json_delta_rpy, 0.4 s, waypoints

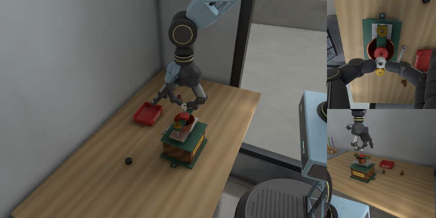R 574 127 233, 0 0 -100, 99 -13 0, 15, tips 0 -22 158, 30 108 170, 0 17 160, -30 96 176. Camera 366 763 767, 32 -70 -63, -93 -37 -6

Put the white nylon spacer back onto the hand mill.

{"arm": {"position": {"x": 0.1, "y": 0.1, "z": -5.5}, "grip": 0.00, "thumb": {"thumb_x": 0.0, "thumb_y": 4.3, "thumb_z": -2.4}, "index": {"index_x": 0.0, "index_y": 0.7, "index_z": -0.8}, "middle": {"middle_x": 0.0, "middle_y": -7.7, "middle_z": -3.4}, "ring": {"ring_x": 0.0, "ring_y": -0.4, "ring_z": 0.2}}}
